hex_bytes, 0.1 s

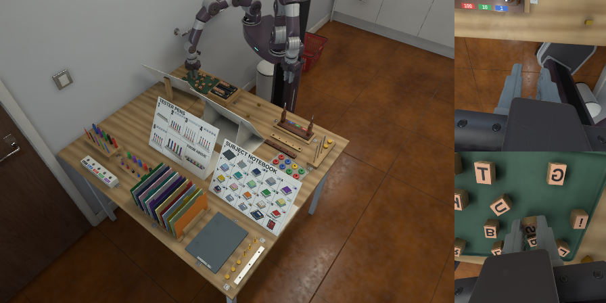R -268 1385 1817, 0 100 -1, -97 0 25, 19. L 306 1151 1466, 1 100 0, -70 1 72, 23. Base. Camera 1420, -2 77 64, 100 3 0

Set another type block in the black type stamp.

80B7F076E7FE7FE7F2DC3800800800800800800C0E800800800
